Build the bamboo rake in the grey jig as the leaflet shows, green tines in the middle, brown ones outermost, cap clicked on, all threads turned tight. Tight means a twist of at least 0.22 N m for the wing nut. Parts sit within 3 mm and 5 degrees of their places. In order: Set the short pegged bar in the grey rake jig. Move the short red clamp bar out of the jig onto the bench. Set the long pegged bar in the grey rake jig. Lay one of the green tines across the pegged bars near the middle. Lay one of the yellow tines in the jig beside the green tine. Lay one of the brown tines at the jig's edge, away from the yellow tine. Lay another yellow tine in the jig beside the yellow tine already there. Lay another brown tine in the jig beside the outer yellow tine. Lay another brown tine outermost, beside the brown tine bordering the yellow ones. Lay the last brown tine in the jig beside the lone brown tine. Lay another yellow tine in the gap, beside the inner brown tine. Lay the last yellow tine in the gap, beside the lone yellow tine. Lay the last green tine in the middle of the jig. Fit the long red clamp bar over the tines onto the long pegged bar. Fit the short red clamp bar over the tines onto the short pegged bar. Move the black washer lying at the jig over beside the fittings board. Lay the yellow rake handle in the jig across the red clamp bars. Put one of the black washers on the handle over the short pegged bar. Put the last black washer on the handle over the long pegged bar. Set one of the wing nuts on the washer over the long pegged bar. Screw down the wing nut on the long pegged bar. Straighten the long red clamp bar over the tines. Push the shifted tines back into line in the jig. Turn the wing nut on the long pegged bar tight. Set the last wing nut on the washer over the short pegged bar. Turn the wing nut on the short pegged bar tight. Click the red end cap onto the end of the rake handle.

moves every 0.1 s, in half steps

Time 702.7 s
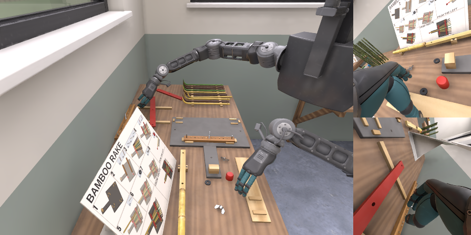C532 R448649520434575502496499400018t515530625i524563626m506563625r490540566e557587577 L564655384500600500579500562096t515512623i521394624m504394625r487393622e666628364

hold
hold
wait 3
Re501512498
hold
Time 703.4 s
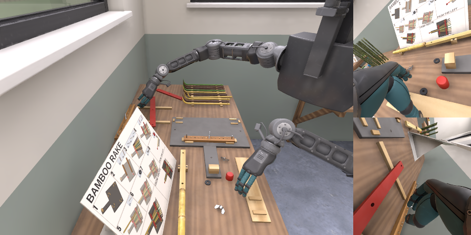C532 R448649520434575502496499400018t515530625i524563626m506563625r490540566e557588577 L564655384500600500579500562096t515512623i521394624m504394625r487393622e666628364

Re504520500
hold
Re504520502
hold
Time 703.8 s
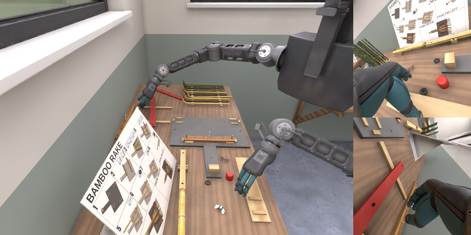C532 R448650520435576502496499400018t515530625i524563626m506563625r490540566e558591578 L564655384500600500579500562096t515512623i521394624m504394625r487393622e666628364

Re504524500
R498496499
R500504500e505530498
Re504532497
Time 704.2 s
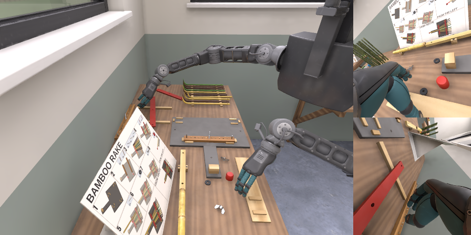C532 R448649520435576502496499400018t515530625i524563626m506563625r490540566e559595578 L564655384500600500579500562096t515512623i521394624m504394625r487393622e666628364

Re508540497
Re508546493
Re510550489
Re507550486
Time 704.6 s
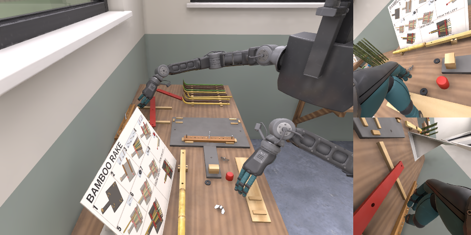C532 R448650520435576502496499400018t515530625i524563626m506563625r490540566e560605576 L564655384499600500579500562096t515512623i521394624m504394625r487393622e666628364

Re508558479
R498498499e508560475
Re506550474
hold
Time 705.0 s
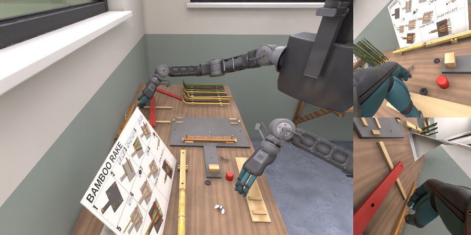C532 R448649520435576502496499400018t515530625i524563626m506563625r490540566e562616572 L564655384500600500579500562096t515512623i521394624m504394625r487393622e666628364

hold
hold
hold
hold
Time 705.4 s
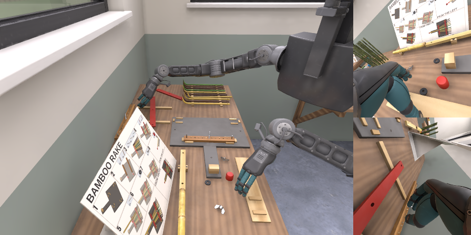C532 R448649520435576502495499400018t515530625i524563626m506563625r490540566e562617571 L564655384500600500579500562096t515512623i521394624m504394625r487393622e666628364

R496502494500500504500
R489504486500500509500
R481508475500500513500
R473510466500500518500
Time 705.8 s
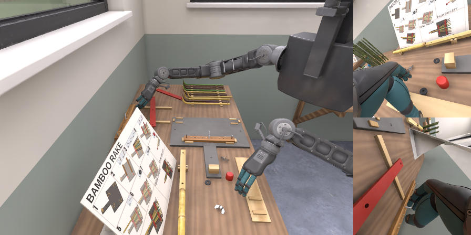C532 R445650517430571503495499400018t515530625i524563626m506563625r490540566e562618569 L564655384500600500579500562096t515512623i521394624m504394625r487393622e666628364

R465514455501500525500
R459518448502500532500
R460520451502502530500
R467520459501502525500
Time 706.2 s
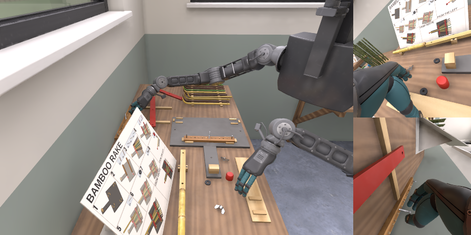C532 R436653507417556504495500400018t515530625i524563626m506563625r490540566e560625561 L564655384500600500579500562096t515512623i521394624m504394625r487393622e666628364

R476516472501500516500
R488514485502500510500
R494506495
hold
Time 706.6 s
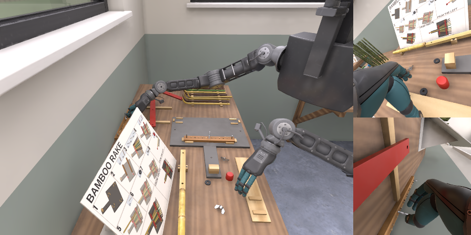C532 R433655504414550505495500400018t515530625i524563626m506563625r490540566e559628556 L564655384500600500579500562096t515512623i521394624m504394625r487393622e666628364

hold
hold
R491506500499500502500
R481510502
R475514501
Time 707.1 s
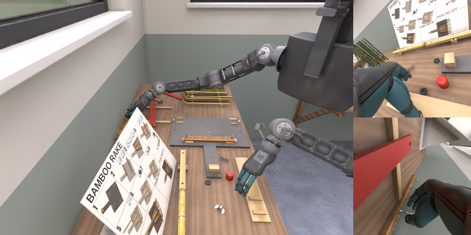C532 R431657504413550504495500400018t515530625i524563626m506563625r490540566e558628554 L564655384500600500579500562096t515512623i521394624m504394625r487393622e666628364

R477510502
R487508500
hold
hold
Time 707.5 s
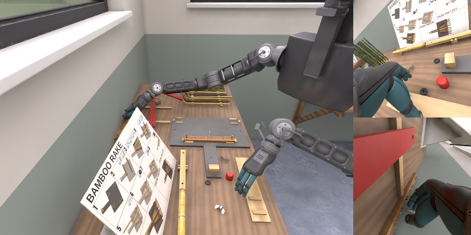C532 R429658504413550504495500400018t515530625i524563626m506563625r490540566e556628550 L564655384500600500579500562096t515512623i521394624m504394625r487393622e666628364

Rt500506500i500494500m500495500
hold
Rt500506500i500494500m500495500
Rt500505500i500494500m500495500
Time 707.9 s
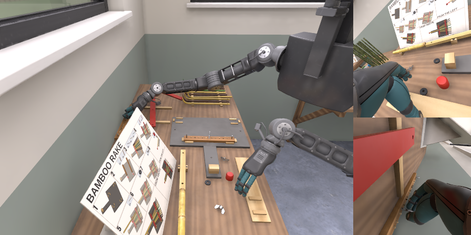C532 R429658504413550504495500400006t515537625i524557626m506558625r490540566e556628550 L564655384500600500579500562096t515512623i521394624m504394625r487393622e666628364

Rt500505500i500494500m500495500
Rt500505500i500497500m500495500
Rt500503499i499496499m500499499
Rt501508497i499495498m500498498r500500498
Rr500500497
